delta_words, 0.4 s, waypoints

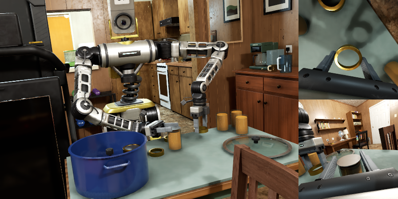R 76 374 1244, 87 -11 -48, -49 0 -87, 64. L 222 421 1338, -1 100 0, 64 1 77, 71. Base. Camera 492, -2 18 98, 100 9 0

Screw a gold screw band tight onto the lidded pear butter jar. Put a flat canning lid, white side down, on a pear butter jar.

R tipaway 0 open 15 L left 25 up 29 near 17 tipaway 1 ccw 43 tipleft 3 close 16
